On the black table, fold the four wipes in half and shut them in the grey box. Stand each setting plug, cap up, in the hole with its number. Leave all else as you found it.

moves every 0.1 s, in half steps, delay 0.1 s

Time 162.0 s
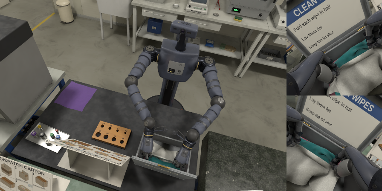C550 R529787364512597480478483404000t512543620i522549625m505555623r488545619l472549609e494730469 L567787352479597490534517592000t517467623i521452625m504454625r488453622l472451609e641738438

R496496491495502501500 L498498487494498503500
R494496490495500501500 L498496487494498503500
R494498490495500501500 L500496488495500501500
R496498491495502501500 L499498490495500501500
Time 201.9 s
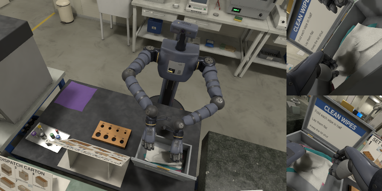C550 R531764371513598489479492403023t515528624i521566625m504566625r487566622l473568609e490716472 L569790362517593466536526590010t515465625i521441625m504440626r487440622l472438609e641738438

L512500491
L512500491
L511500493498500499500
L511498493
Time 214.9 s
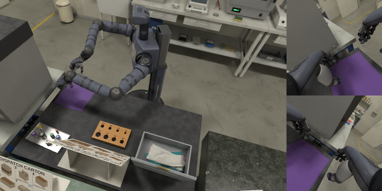C550 R384763523494599485402497517053t515512624i521581626m504581625r487581622l472583609e420707608 L374763484502599516594504467053t515487624i521419625m504420626r487418622l472417609e470732444

R511512442499510502500e510534436 L496512447500510500500
R509510449500508500500e508546447 L497510454500508500500
R505508464500506500500e507540456 L497508466499506502500
R502504480e505520475 L498504483
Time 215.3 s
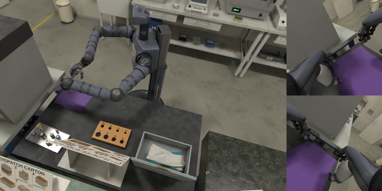C550 R386766511493599486403497524053t515512624i521581626m504581625r487581622l472583609e422714594 L373766473503599516592504461053t515487624i521419625m504420626r487418622l472417609e470734444

Re501506494
hold
hold
R503518499 L500518500500502500500
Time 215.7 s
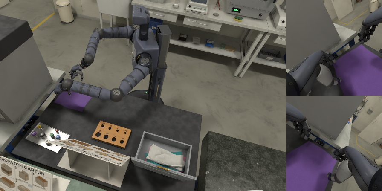C550 R386766510493599486403496525053t515512624i521581626m504581625r487581622l472583609e423716591 L373766472502599516592504460053t515487624i521419625m504420626r487418622l472417609e471734444

R503536499502500501500e498530496 L500536500
R503550499503500499500e497550494 L500550500498502499500
R503556499e498546499 L502556501497504501500
R502558501e499542497 L501558503e504522500
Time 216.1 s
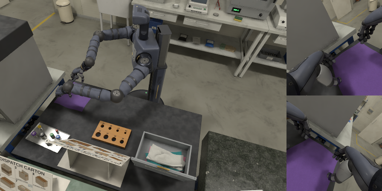C550 R387775510493599487403496524053t515512624i521581626m504581625r487581622l472583609e422722591 L373775472503599515591503458053t515487624i521419625m504420626r487418622l472417609e471737444

R502558501e501552498 L502558501e504520500
R502558501e504550498 L500556500500502500500e501518503
R502558501502500501500e505538496 L502558501
R500550500e505528496 L500550500
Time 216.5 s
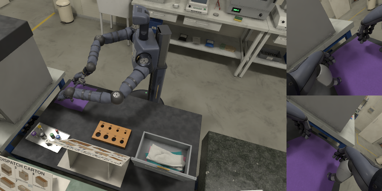C550 R387788510493599487403496525053t515512624i521581626m504581625r487581622l472583609e422733590 L373787472503599515590504457053t515487624i521419625m504420626r487418622l472417609e471742444

R500540500 L500542500
R500522500 L500522500499500502500
R500506500
R502500501 L502498501
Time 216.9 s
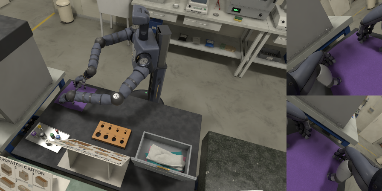C550 R387795510493599488403496524053t515512624i521581626m504581625r487581622l472583609e423738590 L373795472503599514590504457053t515487624i521419625m504420626r487418622l472417609e472745445

hold
L500500500
R499502502 L500504500
R499506502 L499506502
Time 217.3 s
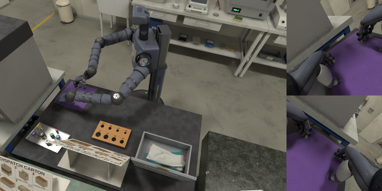C550 R387795510493599488403496524053t515512624i521581626m504581625r487581622l472583609e423738590 L373795472502599514590504457053t515487624i521419625m504420626r487418622l472417609e472745445

R500508500 L499506502
R500508500 L500508500
Lt501499500
Rt501500501
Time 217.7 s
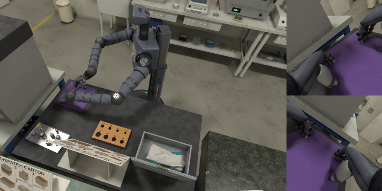C550 R387795510492599487403496525053t515513624i521581626m504581625r487581622l472583609e423738590 L373795472502599514590504457053t514488624i521419625m504420626r487418622l472417609e471746445

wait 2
Rt500505500i500495500m500495500r500495500l500495500 Lt500495500i500505500m500506500r500505500l500505500
hold
Ri500495500m500495500r500495500 L499508502i500505500m500506500r500505500l500505500
Rt500505500i500495500m500495500r500495500l500495500 Lt500495500i500505500m500506500r500505500l500505500
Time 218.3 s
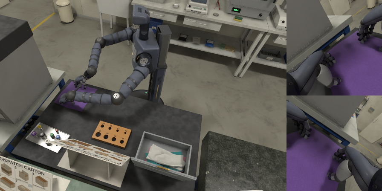C550 R387795510493599487403496524048t515514625i521577626m504577625r487577622l472579609e423738590 L374795472502599514590504457048t515487624i521423625m504424626r487422622l472421609e471746445

Ri500494500m500495500r500495500 Li500505500m500506500r500505500l500506500
Rt500505500i500494500m500495500r500495500l500495500 Lt501499500i500504500m500506499r500505500l500505500
Rt500505500i500494500m500495500r500495500l500495500 Li500504500m500506499r500505500l500505500
Rt500506500i500494500m500495500r500494500l500495500 Li500504500m500506500r500505500l500505500
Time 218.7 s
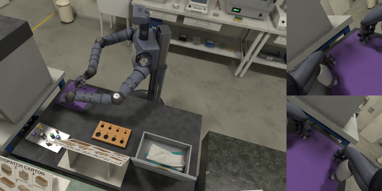C550 R388795510493599487403496524041t515515625i521571626m504571625r487571622l472574609e423738590 L374795472502599514590504457042t514487624i521429625m504430626r487428622l472427609e471746445

Rt501507500i500494500m500495500r500494500l500495500 Li500504500m500505500r500505500l500505500
Ri500494500m500495500r500494500l500495500 Li500504500m500505500r500506500l500505500
Rt500503499i500494499m500495500r500494500l500495500 Li500504500m500506500r500506500l500505500
Ri500494499m500495500r500494500l500495500 Li500504500m500505500r500506500l500505500
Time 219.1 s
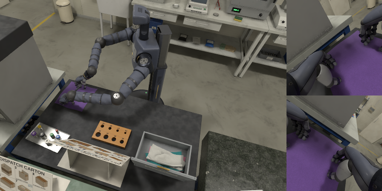C550 R388795510493599487403497524034t515515625i521563626m504565625r487564622l472568609e423738590 L374795472502599514590504457037t514487624i521434625m504437625r487434622l472433609e471746445

Ri500495500m500495500r500494500l500494500 Li500504500m500505500r500506500l500505500
R497508501m500495500r500494500l500494500 Li500505500m500506500r500506500l500505500
Ri500496500m500495500r500494500l500494500 Li500505500r500506500l500505500
Ri500495500m499500500r500494500l501494500 Li500505500m500506500r500506500l501505500
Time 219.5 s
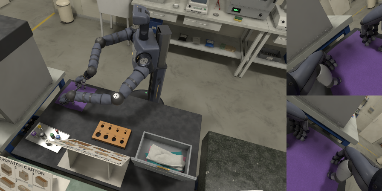C550 R387795510492599487403496524028t515516624i521557625m504560625r487557622l472561609e423738590 L373795472502599514590504457032t514488624i521439625m504443626r487442622l472440609e471746445

Ri500495500r500494500l501494500 Li500505500m500506499r501506500l501505500
Ri500495500r500494499l500494500 Lt500499500i500505500m500507499r501506500l500505500
Ri500494499m500501500r501498499l500494500 Li500505500m500507499r500505500l500505500
Rt501512499i499496498m500498499r501498499l500499500 Li500505500m501502499l500505500
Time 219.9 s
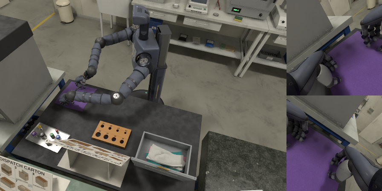C550 R387795510492599488403495524024t515517624i521552626m504560625r487551622l472553610e423738590 L373795472502599514590505456025t515486624i521445626m503447626r488450622l472446609e471746446

Rt502530493i498488494m501493497r501497499 Li500505499
Rt505545484i498481490m501487495r501495498l500500499 Li500506499
Rt505542480i498482489m501485494r501495497l500498500 Lt501477497i499508497m500506498
Rt505536482i498482489m500489496 Lt503461489i498514493m500511495
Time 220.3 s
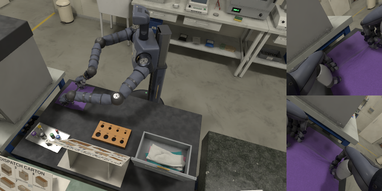C550 R387796510492599488403496524000t515533622i519542622m504554623r488548621l472551609e423738590 L373795472502599514590504457020t515485624i521451625m504449625r487453622l472451609e471746445

Rt506534482m500490497 Lt505449479i497520488m501515493
Rt508532483m501489497 Lt504463481i497518490m502513494
Rt508532483r500501501
Rt508532482m501488495 Lt505468483i497521488
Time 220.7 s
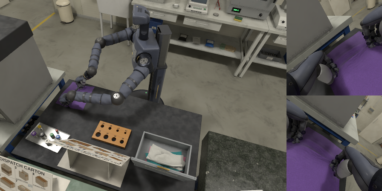C550 R387796510492599488403495525000t512540620i521543623m504551623r489544618l472549609e423738590 L374795472502599514590504456000t515462620i521456623m504456624r487453622l472451609e472746445

Lt506469483r501505497
Rt507533481
Rm502487494r500499500
Rm503487495
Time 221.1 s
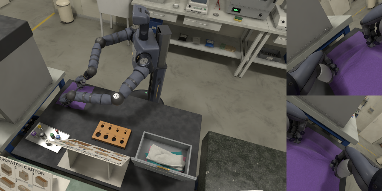C550 R387796510492599488403495525000t512541621i521543623m502551624r489545619l472549609e423738590 L373796472502599514590504456000t514459620i521455624m504458623r488457619l472451609e471746445

R498500499 L498500499t507469482
hold
Rt508532481m504487493 L500502500
hold
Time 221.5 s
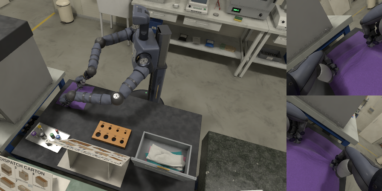C550 R387795510492599488403496524000t512543620i521543623m502550625r489544619l472549609e423738589 L373796472502599514590504457000t514458620i521455624m504458623r488458619l472451609e471746446

R500504500
hold
R500498500 L500496500
R500492500 L500488500
R500484500 L498480499
R502478501 L500476500
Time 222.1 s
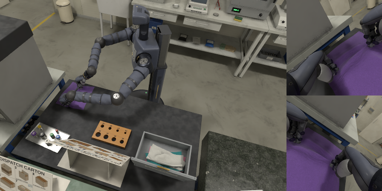C550 R387795510493599488403496524000t512543620i521543623m502550625r489544619l472549609e423737590 L373795472503599514590504457000t514458620i521454624m504458623r488458619l472451609e472746445

R502476501 L500474500
R500476500 L500476500
R500480500 L500480500
R502482501 L500482500t506471483i498519489m501503496r500496500l500498500
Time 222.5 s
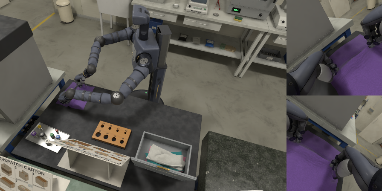C550 R387790510492599488403496524000t512543620i521543623m502550625r489544619l472549609e423735590 L373790472502599514590504457000t514458620i521454624m504458623r488458619l472451609e472744445

R501488503 L500486500t504478488i499514492m500501497r500495501l500496500
R499494502 Lt503486493i499510495m500499499
Lt502494497i501506497m499498500r500496502
Lt501503500i501502500m499496502
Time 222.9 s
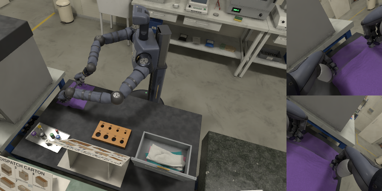C550 R387787510493599488403496525000t512543620i521543623m502550625r489544619l472549609e422733590 L373787472502599514590504457000t514457620i521452625m504455623r488454619l472448609e471743445

Lt499512503i498496502m499495503r499497501
Lm499496502r499498501
Lt500507502i500498501m500498501
L502500501500498500500t500501501i500496501m500497500r500497500l500498500
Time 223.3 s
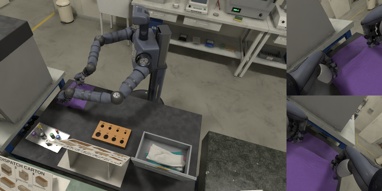C550 R387787510493599488403496525000t512543620i521543623m502550625r489544619l472549609e422733590 L373787472502599514590504457000t514466622i522451625m503450626r488450621l472447609e471743445

Lt500499501i500491501m501493500r500493500l500494500
L503500499500496500500i500488502m501492500r500492500
Lt501502501i500489500m501492500r500491500l500493500
L504500500498496499500t501502501i499495499m500495500l500494500
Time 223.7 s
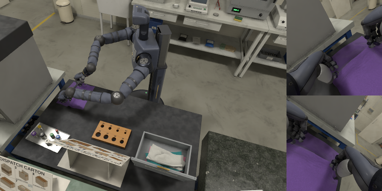C550 R387787510493599488403496525000t512543620i521543623m502550625r489544619l472549609e422733590 L374787472502599514591504458009t514467623i522443627m504444625r487444621l472442609e472743444

L503500502498496499500t501504501i499497499m500494500r500494500l500493500
L502498501499496502500m500496500
L502500501t500504501i500496500m500495500r500495500l500494500
L504502500500498500500t500503500l500496500
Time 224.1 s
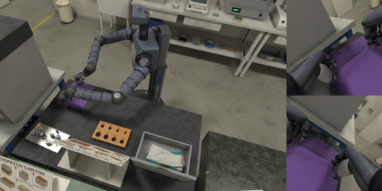C550 R387787510493599488403496524000t512543620i521543623m502550625r489544619l472549609e422733590 L374787472502599513592504461019t515470624i521436626m504436625r487436621l472434609e473742443

L504500500498498499500t500505500i500495499m500495500r500495500l500495500
hold
L502500501500498500500t500505500i500495500m500495500r500495500l500495500
Lt500504500i500496500
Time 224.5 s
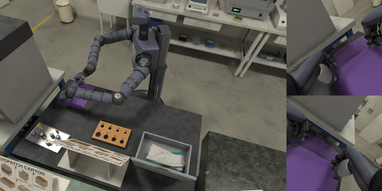C550 R387787510493599488403496524000t512543620i521543623m502550625r489544619l472549609e422733590 L375787472502599513592503462029t515475624i521432625m504431625r487431621l472429609e474742443

L502508501t500504500i500496500m500496500r500496500l500496500
L503518502
L503530502t501502500i500498500r500498500l500498500
L502540501
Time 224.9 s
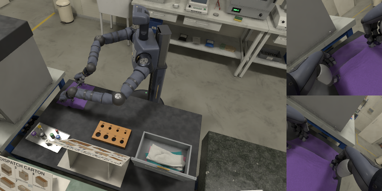C550 R387787510493599488403496524000t512543620i521543623m502550625r489544619l472549609e422733590 L375789472502599513593503463038t514479624i521427625m504427625r487426621l472424609e474743443

L502536501
L502518501t500501500
L500504500
hold
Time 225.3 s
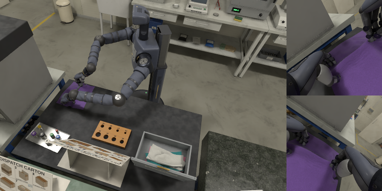C550 R387787510493599488403496524000t512543620i521543623m502550625r489544619l472549609e422733590 L376795472501599513593503463039t515480624i521426625m504426625r487425621l472423609e475746443

hold
Lt500498500i500502500m500503500r500502500l500502500
Lt500496500i500505500m500505500r500505500l500505500
Lm500505500
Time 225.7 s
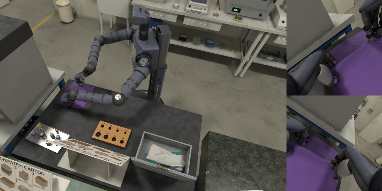C550 R387787510492599488403496525000t512543620i521543623m502550625r489544619l472549609e422733590 L375795472502599513593503463039t515480624i521426625m504427625r487426621l472424609e475746443

Lt500495500i500505500m500505500r500504500l500505500
Li500504500m500505500r500504500l500505500
Lt499495500i500504500m500505500r500504500l500505500
Lt499494500i500505500m500506500r500504500l500505500
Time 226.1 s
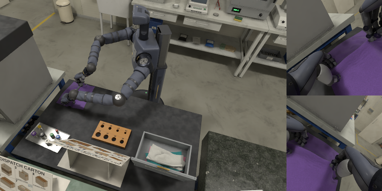C550 R387787510492599488403496524000t512543620i521543623m502550625r489544619l472549609e422733590 L376795472502599513593503463031t516479625i521432625m504433626r487432621l472430609e475746443

Lt499498500i500505500m500506500r500504500l500506500
Li500505500m500506499r500504500l500506500
Li500505500m500506499r500504500l501506500
Li500505500m500506500r500504500l501506500
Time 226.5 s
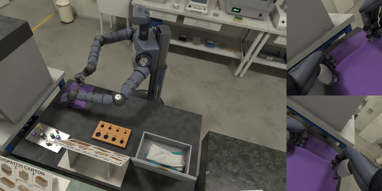C550 R387787510492599488403496524000t512543620i521543623m502550625r489544619l472549609e422733590 L376795472502599513593503463025t515479625i521438625m504440626r487437621l472438609e475746443

Li500505500r500504500l500506500
Li500505500m500505500r500504500l500506500
Li500505500m500506500r500504500l500506500
Li500505500m500506500r500504500l500506500
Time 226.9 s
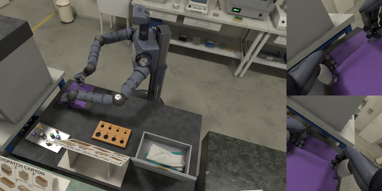C550 R387787510492599488403496525000t512543620i521543623m502550625r489544619l472549609e422733590 L375795472502599513593503463019t515479625i521444626m504445626r487442621l472445609e474746443

Li500506499m500501499r500505500
Li500506499r500505500
Lt501482496i499506497m501506497r500508500
Lt503466489i498513494m501511496r500506500
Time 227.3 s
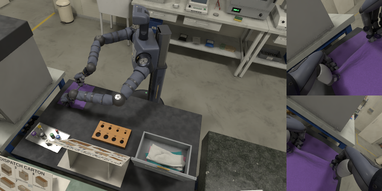C550 R387787510493599488403496525000t512543620i521543623m502550625r489544619l472549609e422733590 L375795473501599513593504463013t515477625i522451625m504447625r487447621l472451610e474746443

Lt506454478i497520488m501514493
Lt505459478i498520489m501513493
Li497522488m501514493
Lt505460478
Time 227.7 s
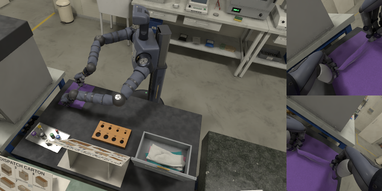C550 R387787510493599488403496524000t512543620i521543623m502550625r489544619l472549609e422733590 L375795472501599513593504463000t516467623i521453624m505451624r487453621l472451609e475746443

Lt505459477i497523487m501514493
Lt505457477i497524487
hold
hold
